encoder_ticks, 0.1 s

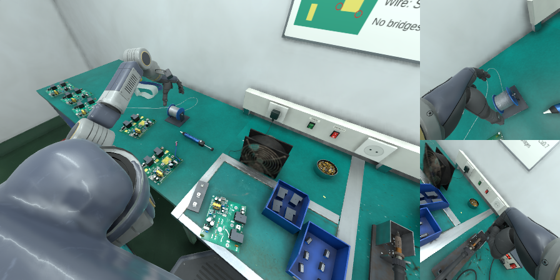R joints 78 49 -41 120 74 -97 -10, 409 -310 192, 19 8 -98, 89 41 20, 0, tips 21 44 80, 17 46 124, 6 43 74, -10 40 66, -22 39 60. L joints 72 74 -57 61 70 -73 -17, 538 564 133, 0 0 -100, -100 -7 0, 96, tips 15 12 123, 24 -106 124, 6 -106 125, -10 -40 66, -21 -39 60. Torso joints 458. Base. Head 35 48. Camera 97 46 568, 55 38 -74, 57 -82 0
2935,2607,1579,3409,2885,942,1929,0,21,44,80,17,46,124,6,43,74,-10,40,66,-22,39,60,2865,2891,1395,2739,2839,1218,1855,96,15,12,123,24,-106,124,6,-106,125,-10,-40,66,-21,-39,60,458,0,0,2048,2447,2594

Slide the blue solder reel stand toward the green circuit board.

2934,2607,1579,3409,2884,942,1930,0,21,44,81,17,48,124,6,43,75,-10,40,67,-23,38,60,2861,2889,1395,2728,2842,1216,1852,96,15,6,123,24,-100,125,6,-102,125,-10,-40,66,-21,-39,60,458,0,0,2048,2446,2595
